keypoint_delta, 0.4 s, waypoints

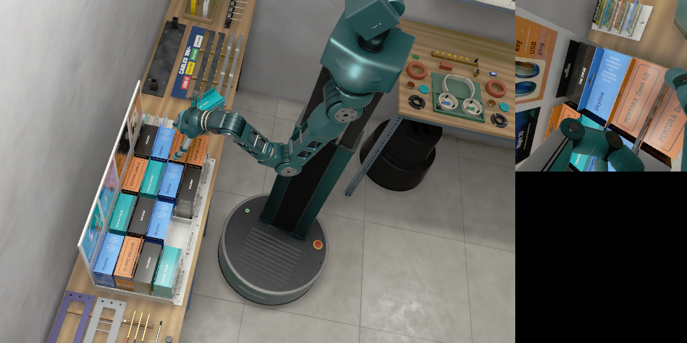R -59 1353 938, -49 85 20, 79 53 -31, 111, tips 0 26 99, 71 41 153, -71 41 152. Base. Camera 1594, 13 85 51, 99 -15 0

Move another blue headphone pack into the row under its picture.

R469514393483498449503502493t500502502i500500500m500500500 B500500500
